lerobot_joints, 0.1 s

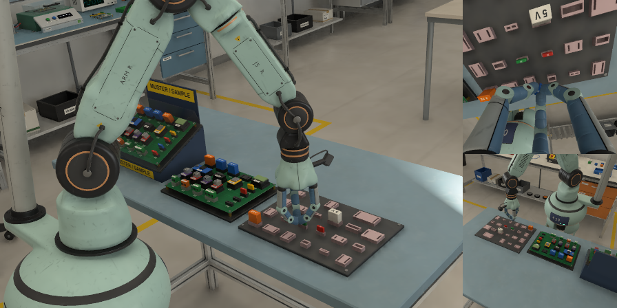R joints 36 22 122 7 31 92, 312 -243 59, -1 0 -100, -69 -72 1, 1, tips 0 -10 145, 5 5 144, -5 5 144. Torso joints 286. Base. Camera -528 -937 740, 62 66 -43, 69 -72 -9
{"j1.pos": 36.2, "j2.pos": 21.8, "j3.pos": 121.8, "j4.pos": 7.0, "j5.pos": 31.3, "j6.pos": 91.7, "grip.pos": 1, "thumb_x.pos": 0.0, "thumb_y.pos": -10.3, "thumb_z.pos": 145.5, "index_x.pos": 5.1, "index_y.pos": 5.3, "index_z.pos": 143.8, "middle_x.pos": -5.5, "middle_y.pos": 5.4, "middle_z.pos": 143.6, "t1.pos": 286.0, "forward.pos": 0.0, "left.pos": 0.0, "turn_left.pos": 0.0}

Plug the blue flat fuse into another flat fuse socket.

{"j1.pos": 31.7, "j2.pos": 20.3, "j3.pos": 124.2, "j4.pos": 6.2, "j5.pos": 30.5, "j6.pos": 76.3, "grip.pos": 10, "thumb_x.pos": 0.0, "thumb_y.pos": 9.8, "thumb_z.pos": 133.7, "index_x.pos": -15.7, "index_y.pos": -9.1, "index_z.pos": 125.8, "middle_x.pos": 14.8, "middle_y.pos": -8.7, "middle_z.pos": 127.2, "t1.pos": 286.0, "forward.pos": 0.0, "left.pos": -0.1, "turn_left.pos": 0.0}
